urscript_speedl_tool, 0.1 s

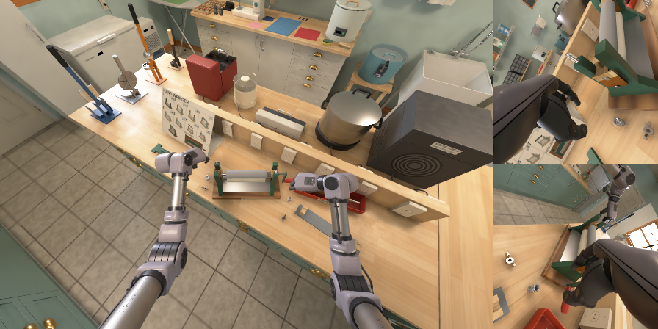R 236 722 288, -2 96 28, -99 -6 13, 26, tips 15 17 124, 23 72 126, 5 43 75, -11 40 66, -27 37 60. L -234 718 419, -16 95 26, -78 4 -62, 23, tips 15 -20 124, 23 -73 125, 5 -43 73, -11 -40 65, -27 -38 58. Base. Head 0 60. Camera 902, 0 87 50, 100 0 0

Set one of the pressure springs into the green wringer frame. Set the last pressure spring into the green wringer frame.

speedl(in_tool([0.058, -0.007, 0.202, 0.03, -0.11, 0.14]), a=5) # right
rq_move(194) # right
set_thumb([0.000, 0.072, -0.010]) # right
set_index([-0.011, -0.044, -0.010]) # right
set_middle([0.000, 0.000, -0.020]) # right
set_ring([-0.001, 0.010, -0.019]) # right
set_little([-0.001, 0.010, -0.019]) # right
speedl(in_tool([0.067, 0.016, 0.211, -0.21, -0.13, -0.66]), a=5) # left
rq_move(202) # left
set_thumb([0.000, 0.000, 0.000]) # left
set_index([-0.002, 0.016, -0.004]) # left
set_middle([0.000, 0.000, -0.010]) # left
set_ring([0.000, 0.000, -0.009]) # left
set_little([0.000, 0.000, 0.000]) # left
set_base([0.000, 0.000, 0.00])
set_head([0.00, 0.00])
